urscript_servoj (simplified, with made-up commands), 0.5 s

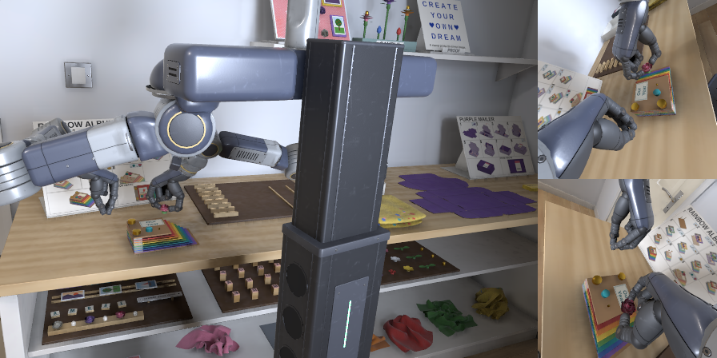R joints 3 54 -78 97 27 -78 48, 412 128 95, 0 0 -100, 80 59 0, 12, tips 18 28 106, 18 64 108, 6 45 62, -10 42 56, -22 42 51. L joints 74 74 -93 91 104 -64 -56, 456 274 107, 0 0 -100, -40 92 0, 0, tips 15 -43 124, 24 -51 125, 7 -51 125, -10 -42 60, -22 -40 54. Torso joints 581. Base. Camera -657 515 556, 79 -53 -30, -54 -84 6
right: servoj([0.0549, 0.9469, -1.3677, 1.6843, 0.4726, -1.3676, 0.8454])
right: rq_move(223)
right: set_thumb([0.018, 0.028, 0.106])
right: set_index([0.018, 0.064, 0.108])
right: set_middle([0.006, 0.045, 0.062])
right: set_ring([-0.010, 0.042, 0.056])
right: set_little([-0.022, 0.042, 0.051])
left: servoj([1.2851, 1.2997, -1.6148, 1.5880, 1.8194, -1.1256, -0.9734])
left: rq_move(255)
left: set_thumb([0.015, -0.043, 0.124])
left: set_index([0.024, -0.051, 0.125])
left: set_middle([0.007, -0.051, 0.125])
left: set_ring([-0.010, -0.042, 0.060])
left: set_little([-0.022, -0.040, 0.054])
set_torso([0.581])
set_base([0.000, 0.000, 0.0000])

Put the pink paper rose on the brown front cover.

right: servoj([-0.0128, 0.9214, -1.3714, 1.6144, 0.4254, -1.3281, 0.8787])
right: rq_move(255)
right: set_thumb([0.017, 0.029, 0.105])
right: set_index([0.018, 0.059, 0.105])
right: set_ring([-0.010, 0.041, 0.057])
left: set_thumb([0.016, -0.046, 0.123])
left: set_index([0.023, -0.048, 0.124])
left: set_middle([0.007, -0.050, 0.124])
left: set_little([-0.021, -0.040, 0.054])
